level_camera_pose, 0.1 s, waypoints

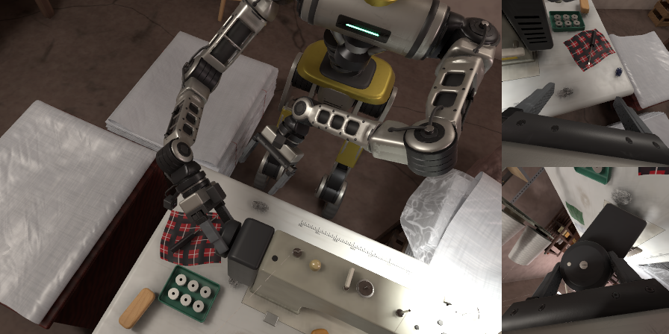R -8 741 222, 57 38 -73, 28 74 61, 81. L 64 824 420, -52 73 -44, -65 0 76, 110. Camera 926, 5 88 47, 100 -5 0
R498685306557538427528574561081 L516706355448573456435500576110

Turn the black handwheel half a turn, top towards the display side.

R498685306553527419519589542071 L516706355448573455434499575110
